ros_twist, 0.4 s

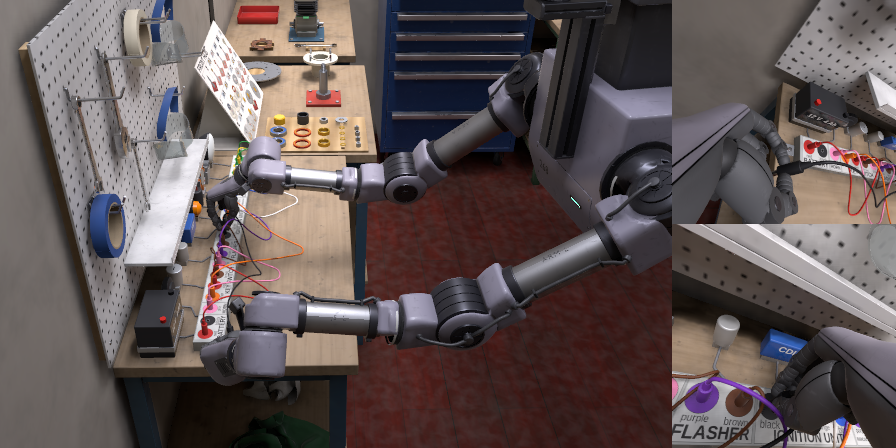R 668 -464 56, 4 7 -100, 85 -53 0, 1, tips 14 40 123, 21 55 125, 5 57 125, -12 43 56, -28 40 51. L 675 -1 119, -29 -86 -42, -86 5 51, 1, tips 16 -34 108, 22 -56 109, 5 -45 63, -12 -43 56, -28 -40 51. Base. Camera 676 949 1000, -16 -81 -56, -98 19 0

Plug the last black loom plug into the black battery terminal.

right_twist: {linear: {x: -0.005, y: 0.002, z: -0.011}, angular: {x: 0.00, y: 0.00, z: 0.00}}
right_gripper: {position: 0.000}
right_thumb: {thumb_x: 0.002, thumb_y: 0.003, thumb_z: 0.000}
right_index: {index_x: 0.000, index_y: 0.000, index_z: 0.000}
right_middle: {middle_x: 0.000, middle_y: -0.002, middle_z: -0.002}
right_ring: {ring_x: 0.000, ring_y: 0.000, ring_z: 0.000}
right_little: {little_x: 0.000, little_y: 0.000, little_z: 0.000}
left_twist: {linear: {x: -0.002, y: 0.000, z: 0.000}, angular: {x: 0.00, y: 0.00, z: 0.00}}
left_gripper: {position: 0.000}
left_thumb: {thumb_x: 0.000, thumb_y: 0.000, thumb_z: 0.000}
left_index: {index_x: 0.000, index_y: 0.000, index_z: 0.000}
left_middle: {middle_x: 0.000, middle_y: 0.000, middle_z: 0.000}
left_ring: {ring_x: 0.000, ring_y: 0.000, ring_z: 0.000}
left_little: {little_x: 0.000, little_y: 0.000, little_z: 0.000}
cmd_vel: {linear: {x: 0.000, y: 0.000}, angular: {z: 0.000}}
